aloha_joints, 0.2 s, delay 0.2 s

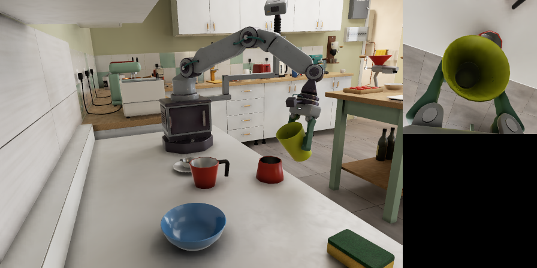R joints -33 66 59 -20 62 129, 472 231 121, 7 -31 -95, -99 -9 -4, 77. Camera 1132 -277 391, -92 28 -28, 30 95 -5
[-0.578, 1.160, 1.032, -0.343, 1.090, 2.244, 0.77]

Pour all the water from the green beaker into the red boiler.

[-0.550, 1.072, 1.202, -0.107, 0.953, 2.170, 0.67]
